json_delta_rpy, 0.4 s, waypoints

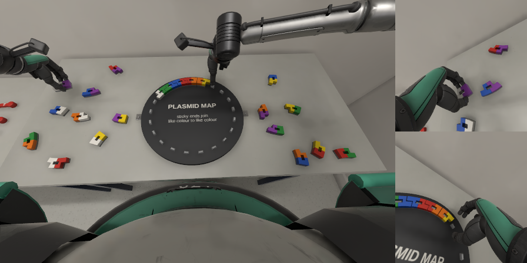R 512 -75 77, 1 0 -100, 99 -12 1, 47, tips 15 16 125, 23 78 126, 6 78 125, -10 40 66, -22 39 60. L 503 461 64, 0 0 -100, -95 -30 0, 25, tips 15 -27 124, 24 -67 125, 6 -66 125, -10 -42 56, -22 -41 51. Base. Head -2 58. Camera 108 -1 444, 44 -2 -90, -4 -100 1

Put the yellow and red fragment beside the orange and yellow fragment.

{"right": {"position": {"x": -84.7, "y": -106.4, "z": 0.0}, "rotation": {"roll": -0.5, "pitch": 0.2, "yaw": 29.3}, "thumb": {"thumb_x": 0.1, "thumb_y": -0.3, "thumb_z": 0.0}, "index": {"index_x": 0.0, "index_y": 0.1, "index_z": 0.0}, "middle": {"middle_x": 0.0, "middle_y": 0.1, "middle_z": 0.0}, "ring": {"ring_x": 0.0, "ring_y": 0.1, "ring_z": 0.1}, "little": {"little_x": 0.2, "little_y": 0.0, "little_z": 0.0}}, "left": {"position": {"x": -13.9, "y": -89.5, "z": 10.0}, "rotation": {"roll": -0.2, "pitch": -0.2, "yaw": -35.7}, "grip": 0.11, "thumb": {"thumb_x": 1.6, "thumb_y": -21.1, "thumb_z": -6.9}, "index": {"index_x": -1.5, "index_y": 10.8, "index_z": -3.1}, "middle": {"middle_x": -0.1, "middle_y": 11.5, "middle_z": -4.1}, "ring": {"ring_x": -0.4, "ring_y": -0.3, "ring_z": -0.3}, "little": {"little_x": 0.6, "little_y": 0.6, "little_z": 0.5}}, "base": {"forward": 0.4, "left": 0.0, "turn_left": 0.0}}
